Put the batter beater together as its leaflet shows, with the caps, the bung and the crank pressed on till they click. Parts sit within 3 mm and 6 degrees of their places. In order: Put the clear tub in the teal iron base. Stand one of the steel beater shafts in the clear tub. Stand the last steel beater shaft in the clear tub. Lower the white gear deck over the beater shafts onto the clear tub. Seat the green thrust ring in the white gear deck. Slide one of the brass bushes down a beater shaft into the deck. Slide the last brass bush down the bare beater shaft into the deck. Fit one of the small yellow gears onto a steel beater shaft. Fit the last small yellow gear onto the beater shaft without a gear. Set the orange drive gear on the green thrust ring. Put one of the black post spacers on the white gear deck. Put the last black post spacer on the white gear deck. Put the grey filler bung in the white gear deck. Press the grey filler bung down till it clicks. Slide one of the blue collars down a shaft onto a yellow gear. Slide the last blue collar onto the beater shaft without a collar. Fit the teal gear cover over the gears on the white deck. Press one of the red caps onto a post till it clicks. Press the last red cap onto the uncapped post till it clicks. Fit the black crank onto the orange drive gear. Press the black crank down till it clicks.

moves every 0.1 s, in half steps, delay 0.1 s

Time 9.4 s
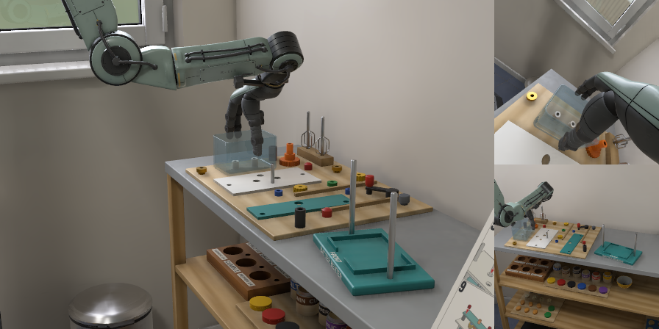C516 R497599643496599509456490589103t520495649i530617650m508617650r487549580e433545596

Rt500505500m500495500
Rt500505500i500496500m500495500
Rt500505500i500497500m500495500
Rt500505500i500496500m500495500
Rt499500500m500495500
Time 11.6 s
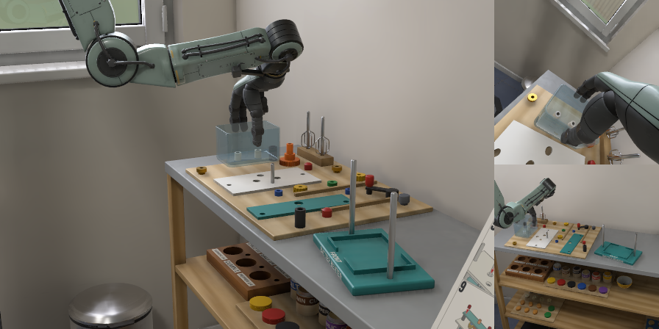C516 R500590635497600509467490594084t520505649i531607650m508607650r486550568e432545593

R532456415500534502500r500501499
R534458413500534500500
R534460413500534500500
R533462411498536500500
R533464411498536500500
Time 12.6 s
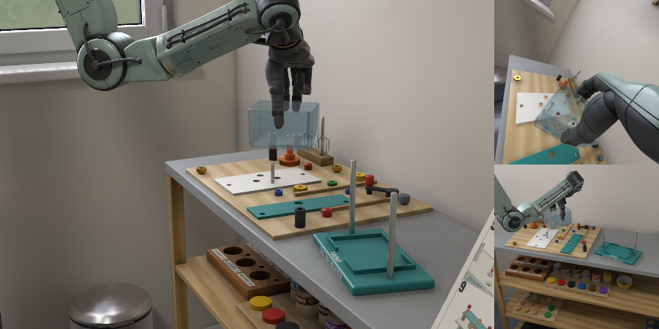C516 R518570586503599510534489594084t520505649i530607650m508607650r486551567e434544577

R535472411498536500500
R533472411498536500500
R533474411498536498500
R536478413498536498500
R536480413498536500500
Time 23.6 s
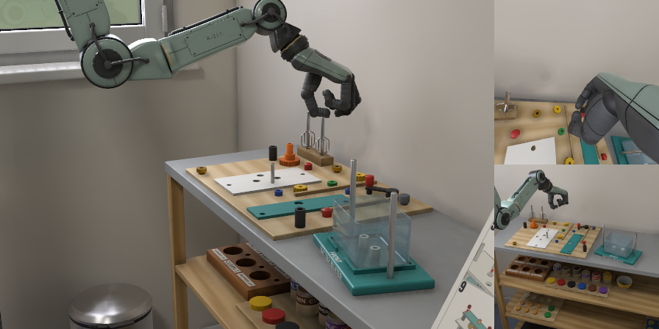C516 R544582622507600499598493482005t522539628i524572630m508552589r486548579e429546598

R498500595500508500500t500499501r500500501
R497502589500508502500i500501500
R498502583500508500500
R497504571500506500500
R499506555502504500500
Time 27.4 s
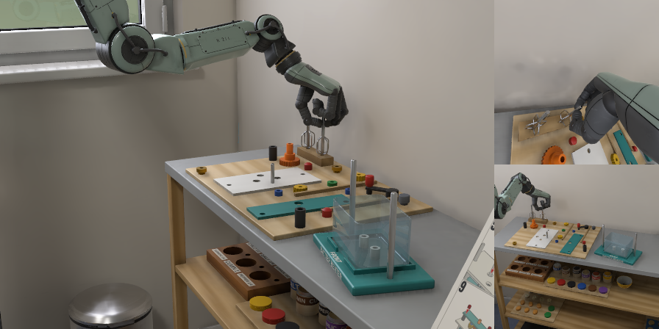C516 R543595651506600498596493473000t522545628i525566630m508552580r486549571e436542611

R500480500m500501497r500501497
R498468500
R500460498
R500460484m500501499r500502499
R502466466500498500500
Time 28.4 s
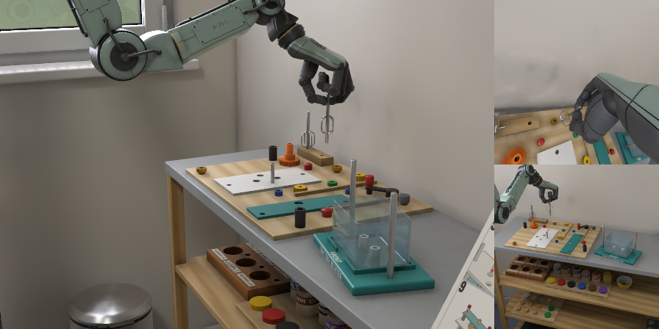C516 R544576629507600499597493476000t522545628i525565630m508554576r486552567e432544602

R504464401498496500500
R506466401498496500500
R506466399
R505468397500496500500
R503472397
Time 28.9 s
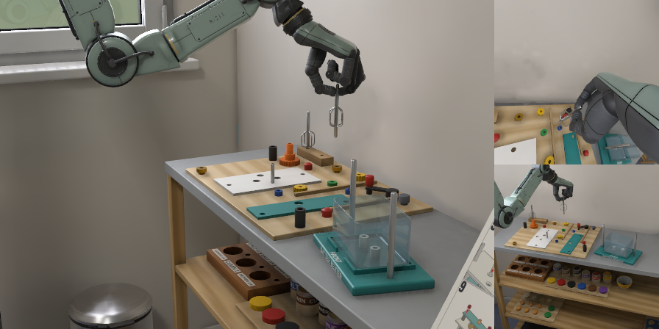C516 R545566601507600499598493480000t522545628i525565630m508554576r486552567e432545593

R504472399498498500500
R506474399498496500500
R505476397
R505478397500496500500
R505480395
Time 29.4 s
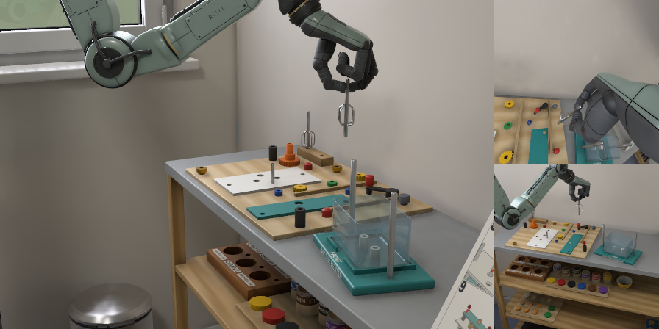C516 R546559572507600499598493483000t522545628i525565630m508554576r486552567e436544584

R505484395498496500500
R503486395498496500500
R503490395
R505496395500496500500
R505500395
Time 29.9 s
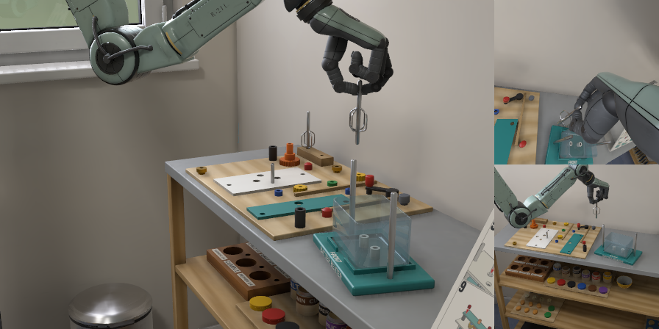C516 R548556543507600499599493487000t522545628i525565630m508554576r486552567e442540572

R505508395498496500500
R505518397
R504532401500498500500
R503544407500496498500
R503560423
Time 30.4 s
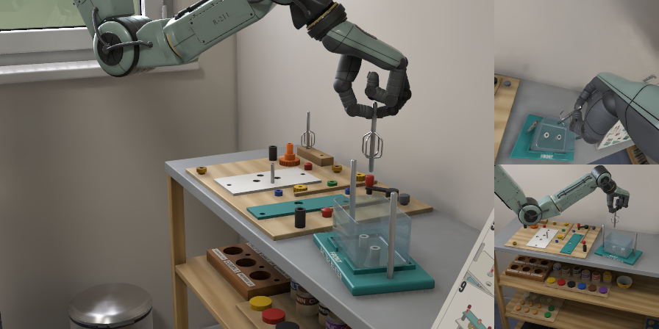C516 R549563515507600500599493491000t521545628i525565631m508554576r486552567e446534558

R501572441
R502570464
R500560484498500500500
R500544496
R500532500
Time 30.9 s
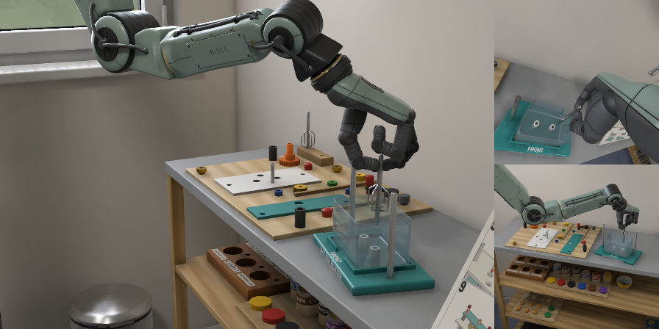C516 R549580505506600500599494492000t521545628i525565631m508554576r486552567e447532554

R500518502
hold
hold
Rt506525484
hold
hold
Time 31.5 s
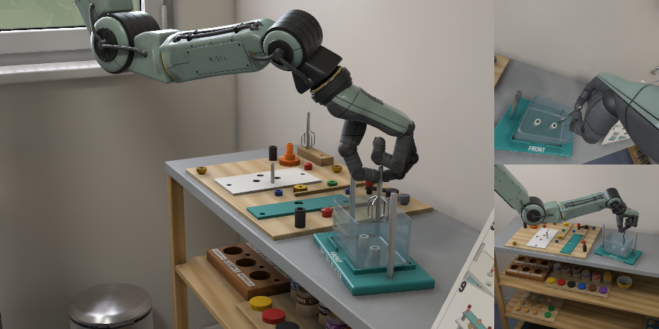C516 R549582505507600499599493492000t522545628i525565631m508554576r486552567e446533555

hold
R498502500
R498504500502498500500
R498508500
R498508500
R498508502
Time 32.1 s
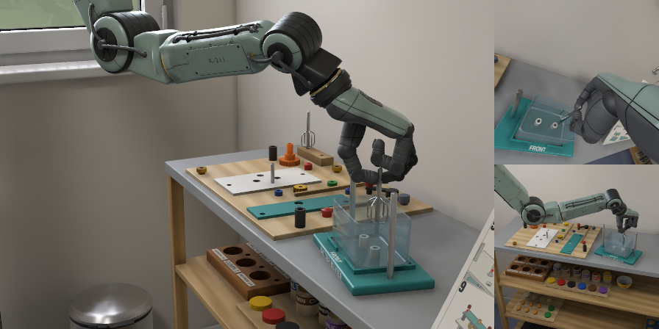C516 R549583505507600500600493493000t522545628i525565631m508554576r486552567e446533554

R498508502
R500510502
R500508500
R500508500
R500506500
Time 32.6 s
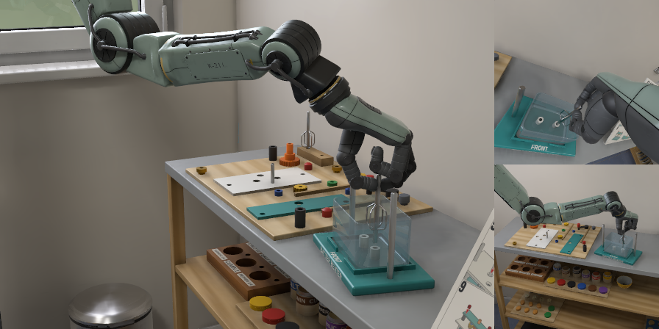C516 R549586505507600500599493493000t522545628i525565631m508554576r486552567e446533555

R500506500
R500504500
R498504500
R498506500
R500508500
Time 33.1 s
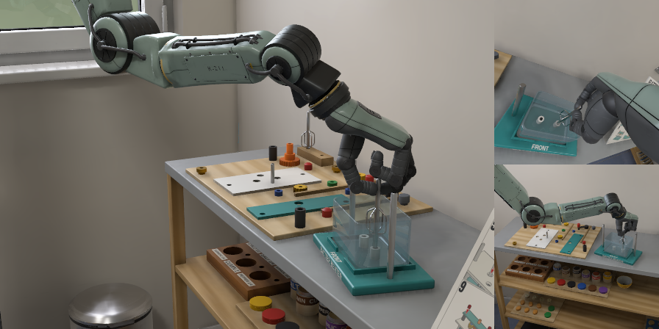C516 R549588505507600500599493493000t522545628i525565631m508554576r486552567e446533555

R500508502
R500508502
R500508500
R500508500
R500508500
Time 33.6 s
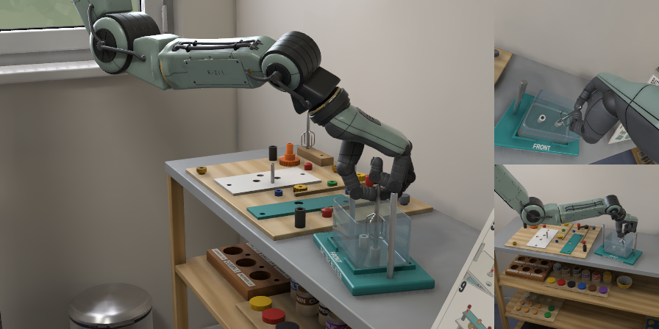C516 R549590505507600500600493493000t522545628i525565631m508554576r486552567e446533555

R498508500
R498508500
R500506500
R500502500
hold
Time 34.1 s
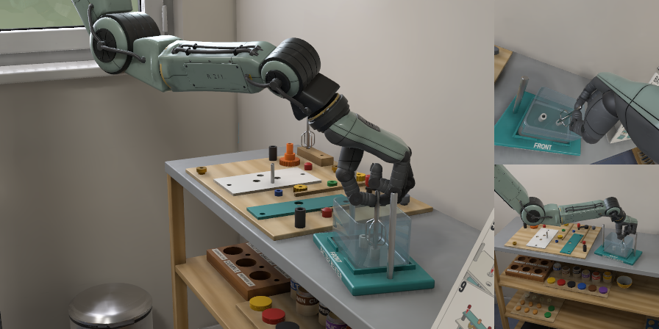C516 R549592505507600500599493493000t522545628i525565631m508554576r486552567e446533555

hold
Rt503513493i502488493
Rt500500499i500499500
Rt500499500i500501500
Rt500499500
Ri500501500
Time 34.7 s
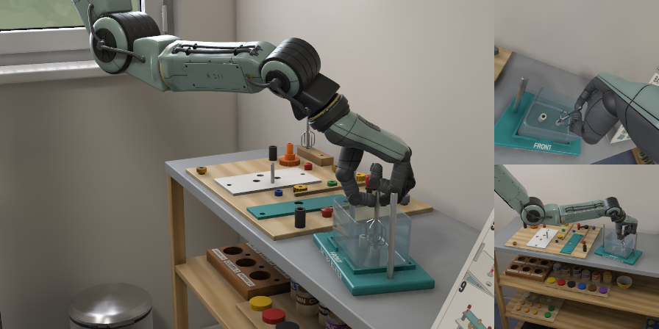C516 R549592505507600500599493493000t521543629i525567631m508554576r486552567e446533555

Rt500499500i500501500
Rt501495500i500505500m500500501r500500501
Rt501492500i499509499m500499506r500498505
Rt501494500i499507500m500500507r500499506
R500500502t500499500i499503500m500500507r500499506
R500496502m500500507r500499506
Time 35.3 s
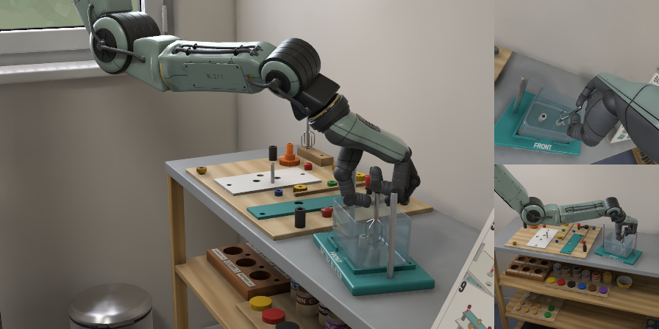C516 R549592506507600500599493493009t522536629i524576631m508553583r486551573e446533555

R500486500i500499500m500499506r500498505
R499474506m500500503r500498504
R498462518502502500500m500500502
R497456541
R496458567500502500500r500500501
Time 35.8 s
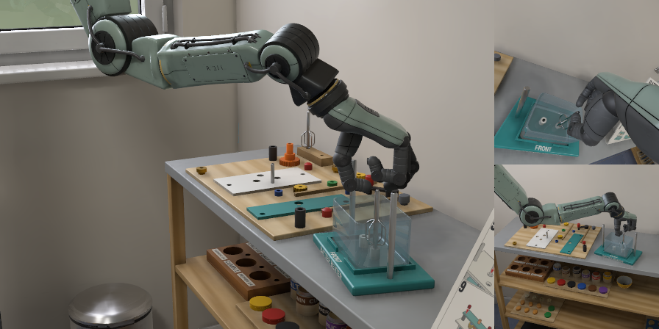C516 R549584510507600501599493492007t522538628i524575631m508553589r486548579e444535558

R493468588
R492476600500504500500
R491482606
R491486606500502500500
R491490606500504502500
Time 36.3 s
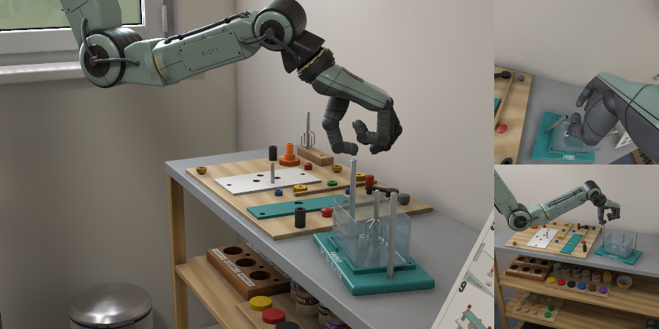C516 R546578537508600499599492489007t522538628i524575631m508553589r486548580e436543572

R493494606
R493496606502502500500
R491496606502504500500
R491496608
R491500606500502502500
